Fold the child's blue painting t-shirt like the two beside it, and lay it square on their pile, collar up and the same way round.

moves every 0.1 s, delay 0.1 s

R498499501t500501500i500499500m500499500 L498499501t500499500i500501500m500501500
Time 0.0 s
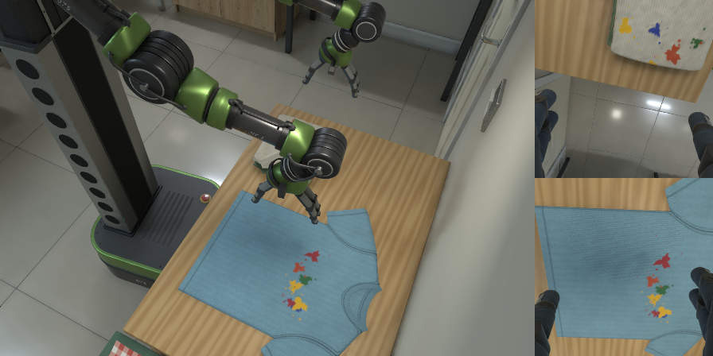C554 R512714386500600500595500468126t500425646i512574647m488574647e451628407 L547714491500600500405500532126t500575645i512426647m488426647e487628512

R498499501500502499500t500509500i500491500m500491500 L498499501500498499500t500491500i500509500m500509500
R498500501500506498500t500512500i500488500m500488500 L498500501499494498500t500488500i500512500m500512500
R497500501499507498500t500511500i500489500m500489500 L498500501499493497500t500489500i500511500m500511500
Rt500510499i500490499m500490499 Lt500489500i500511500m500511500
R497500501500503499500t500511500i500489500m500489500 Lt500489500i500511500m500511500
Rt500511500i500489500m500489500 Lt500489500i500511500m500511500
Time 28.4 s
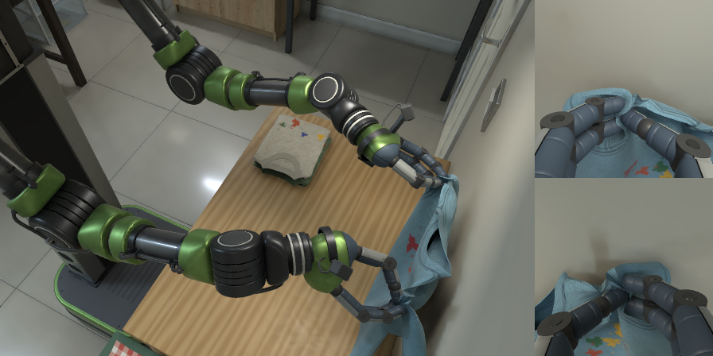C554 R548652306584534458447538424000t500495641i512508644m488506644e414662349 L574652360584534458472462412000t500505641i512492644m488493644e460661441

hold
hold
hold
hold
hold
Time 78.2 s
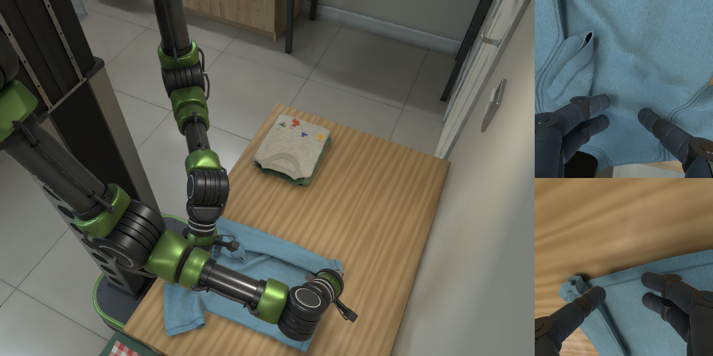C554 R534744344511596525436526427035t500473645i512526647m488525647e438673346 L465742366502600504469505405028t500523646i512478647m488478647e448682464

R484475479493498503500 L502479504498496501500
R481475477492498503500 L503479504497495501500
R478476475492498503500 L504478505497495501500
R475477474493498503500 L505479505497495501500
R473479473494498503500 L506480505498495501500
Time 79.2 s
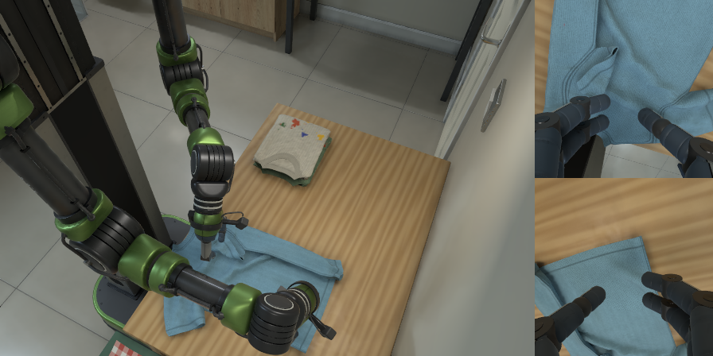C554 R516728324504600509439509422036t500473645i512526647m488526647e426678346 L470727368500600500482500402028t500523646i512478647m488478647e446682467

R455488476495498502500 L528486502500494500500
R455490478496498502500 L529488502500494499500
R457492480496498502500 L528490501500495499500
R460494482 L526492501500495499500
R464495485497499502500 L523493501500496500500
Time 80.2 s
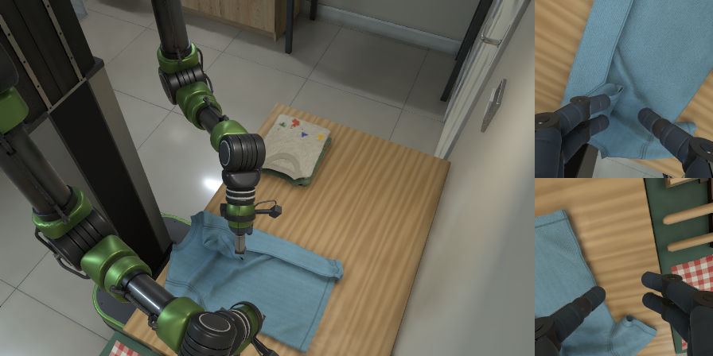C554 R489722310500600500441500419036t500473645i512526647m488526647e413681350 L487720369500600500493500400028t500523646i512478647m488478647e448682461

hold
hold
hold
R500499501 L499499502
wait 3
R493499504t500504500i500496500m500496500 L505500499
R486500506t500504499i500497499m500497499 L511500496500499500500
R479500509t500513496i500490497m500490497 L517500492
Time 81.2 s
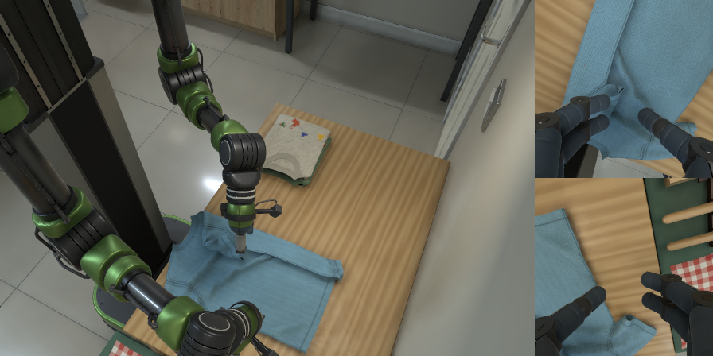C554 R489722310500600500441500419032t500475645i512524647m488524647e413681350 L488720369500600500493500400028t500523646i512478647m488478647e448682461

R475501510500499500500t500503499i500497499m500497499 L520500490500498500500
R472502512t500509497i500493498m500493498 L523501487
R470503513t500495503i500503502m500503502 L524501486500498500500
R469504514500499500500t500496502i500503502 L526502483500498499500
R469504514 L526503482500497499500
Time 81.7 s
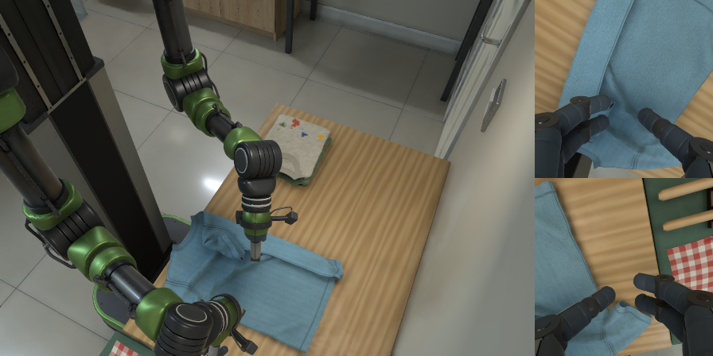C554 R479723314500600500442500419021t500481644i512519646m488519646e406682355 L496720364499600500495500400028t500523646i512478647m488478647e452682454

R469505514500499500500 L526504480
R469506514 L526505479500497500500
R469508515500499500500 L525505477500497500500
R471508514 L524506476
R473509514500499500500 L523507476500497500500
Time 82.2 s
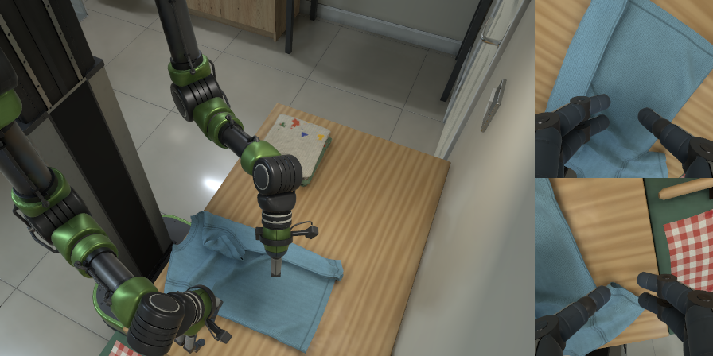C554 R467726319500600500443501418026t500478645i512521647m488521647e396682364 L507722356500600501499501400028t500523646i512478647m488478647e458681445

R475509514 L522508475
R477510513499499501500 L520509474499497499500
R479510513 L519510473
R481511512499499501500 L517512472499498499500
R483512512499499501500 L515514471499498500500
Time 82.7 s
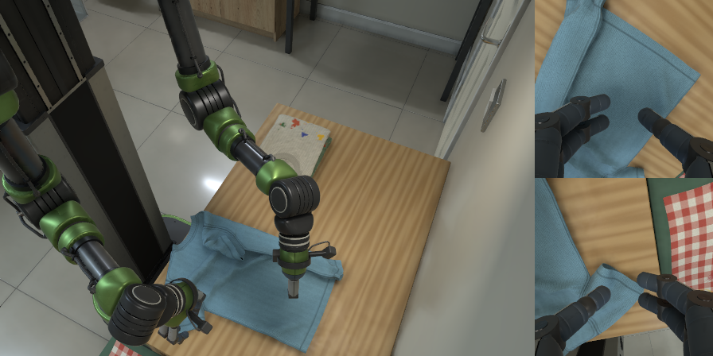C554 R458730324500600500444500417026t500478645i512521647m488521647e389681371 L515726346500600500502500400028t500523646i512478647m488478647e465678435

R484514512 L512517471500498500500
R486515512499499501500 L510519470500498500500
R488515511 L509519470
R490514510499499500500 L507519471499498499500
R491514510499499500500 L506519472
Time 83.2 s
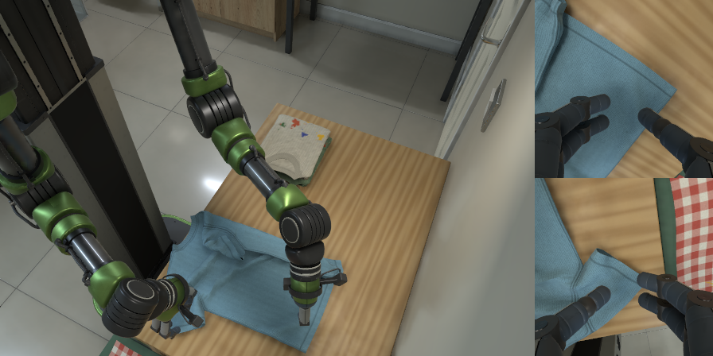C554 R452735328499600499445498417026t500478645i512521647m488521647e384679377 L520733334499600501505501400028t500523646i512478647m488478647e472673424

R492513509 L504518474
R494512508 L503516477500499500500
R496511507499500501500 L502514480500499500500
L501510486
R499504503
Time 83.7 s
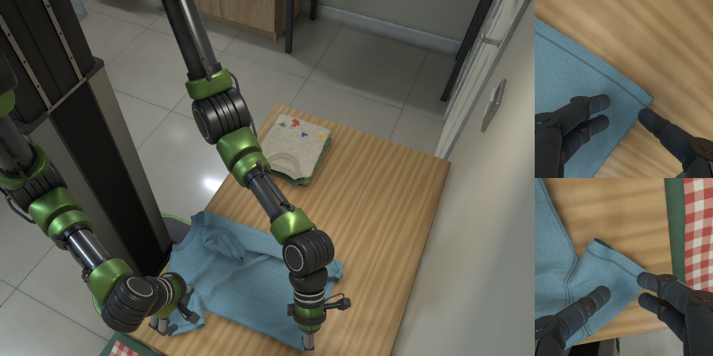C554 R450740331498600498445497416026t500478645i512521647m488521647e381678379 L521740324500600501506501400028t500523646i512478647m488478647e476666414

hold
hold
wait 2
R499502501 L500501501
R498504500 L499504501
R497507500 L499507501
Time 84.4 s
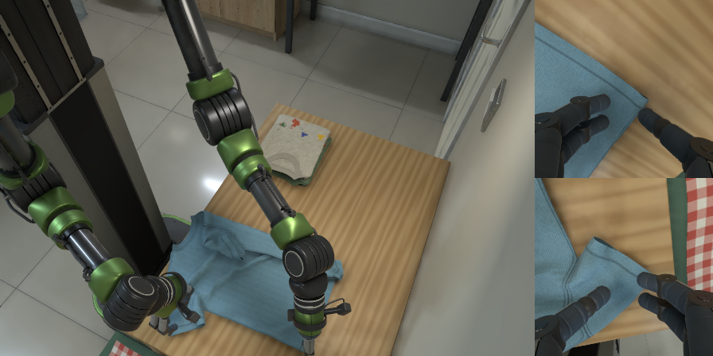C554 R450741331498600497445497416026t500478645i512521647m488521647e381678380 L522741322500600500507500400028t500523646i512478647m488478647e477664412

R497509500 L498509501
R497511501 L498511500
R496512501 L498512500
R496513501 L498513500
R496513501 L498512500
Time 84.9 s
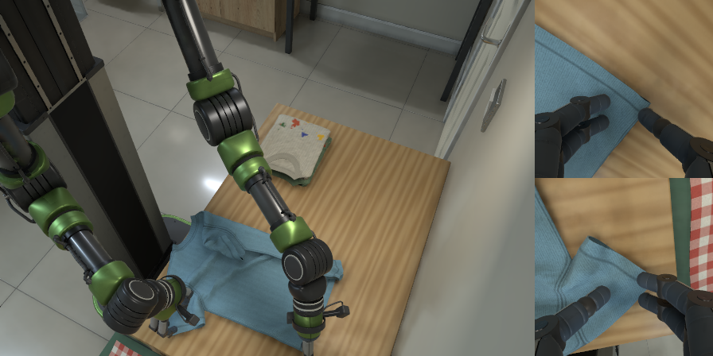C554 R449745331498600497445497416026t500478645i512521647m488521647e381678380 L521745322500600501507501400028t500523646i512478647m488478647e478663411

R496512500 L498511500
R496512500 L498511500
R496510500 L498510501
R497508501 L498509501
R498506501
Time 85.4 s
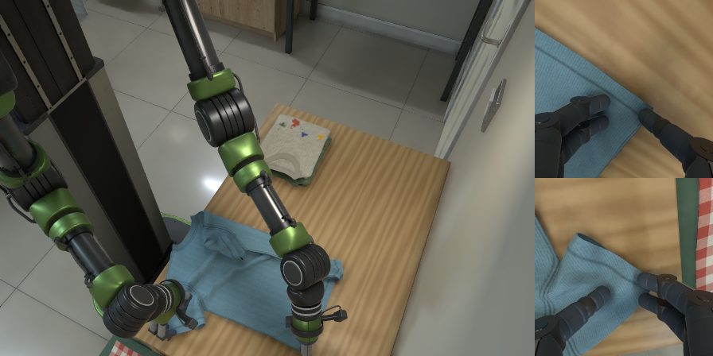C554 R448750331498600497445497416026t500478645i512521647m488521647e381678380 L521750322500600501507501400028t500523646i512478647m488478647e479661408

hold
Rt500499501
L499502501501500500500
Rt500498501 Li500501500
Lm500501500
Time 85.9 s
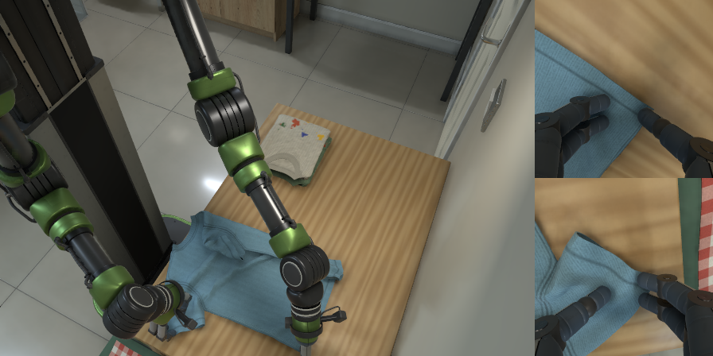C554 R447751331498600497445497416026t500479645i512522647m488521647e382678380 L521751322500600500507500400027t500523645i512478646m488478646e479661407

hold
R499502501t500499501i500499500m500499500 Lm500500501
Rt500504499i500496499m500496499 L498502503t500494498i500505499m500505499
R500502502t500509497i500492498m500492498 Lt500487496i500510497m500510497
R500502503t500517493i500486495m500486495 L498502504t500479491i500517494m500517494
R501502503t500523490i500481493m500482493 L499501504t500476488i500520492m500520492
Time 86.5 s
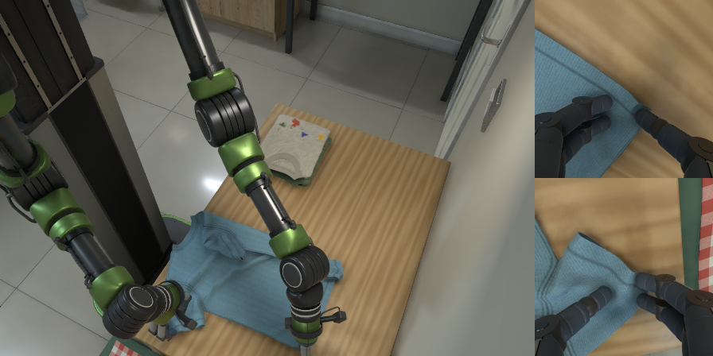C554 R447751331498600498445497416023t500480645i512520646m488520646e382678380 L520751322500600501507501400022t500520644i512480646m488480646e479661407

R501501504t500519491i500484494m500484494 L499500504t500482491
R501500504t500512495i500489496m500489496 L499499505t500489496i500511497m500510497
R501499504t500509497i500491497m500491497 L499499505t500492497i500509497
R501499504t500511495i500490496m500490496 L499500505t500490496i500511496m500511496
Ri500489496m500489496 Lt500489494i500512495m500512495
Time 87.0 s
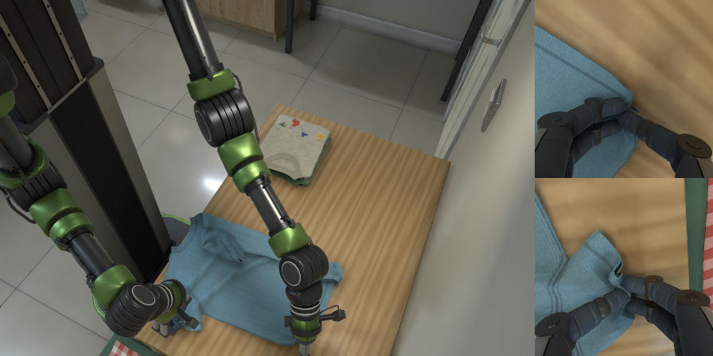C554 R448751332498600497445497416000t500495639i512508643m488508643e381678380 L520751323500600501507501400000t500504639i512492643m488492643e478662409

R501500503t500514493i500486494m500486494 L500500504t500486493i500513494m500514494
Rt500516491i500484493m500484493 L500500505t500485492i500514494m500515494
Rt500517490i500484492m500483492 Lt500484491i500515493m500516493
Rt500518490i500483492 Lt500482490i500516492m500517492
Rt500519489m500483491 L499501503i500517492m500517491
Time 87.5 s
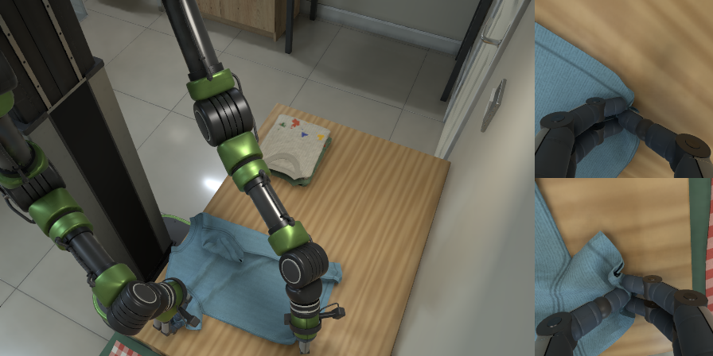C554 R448751333498600497445497416000t500496640i512507644m488507644e380678380 L520751324500600501507501400000t500504640i512494643m488494644e478663410

Ri500482491
Rm500482491 Lt500482489m500517491
Lt500481489i500517491
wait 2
R500492502503500498500 L500497502498500501500i500518491m500518491
R500484503505500497500 L501493503496501502500
R500482504505500497500 L502490504494502502500
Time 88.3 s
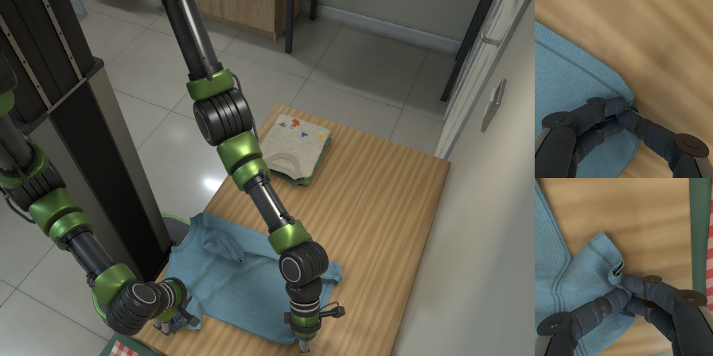C554 R448751333499600499445498416000t500496640i512507644m488507644e381678380 L520751325500600500507500400000t500503640i512494644m488494644e478664411

R500486504 L503489504494502502500
L502491503495502501500t500481489m500518490
hold
L500497501i500519490
Lm500519490
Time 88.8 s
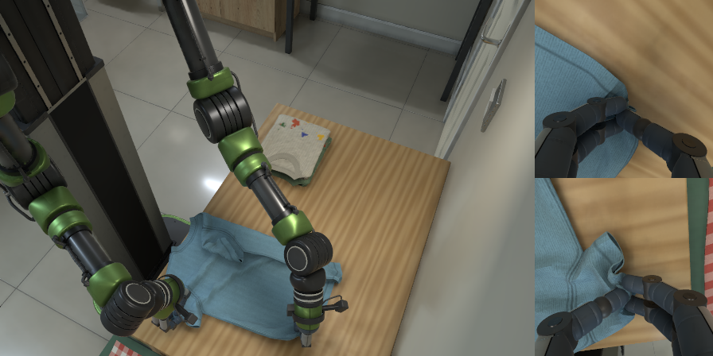C554 R449746334501600502445502416000t500496640i512507644m488507644e381678381 L521748325498600494504494400000t500501640i512494644m488494644e477667415

Lt500482488
hold
Lt500483489i500519490
Lt500484490
hold
Li500519490
hold
Lt500491495i500512493m500509495
L499499501501500500500t500509503i500496499m500493501
L499499500t500525506i500481501m500479503
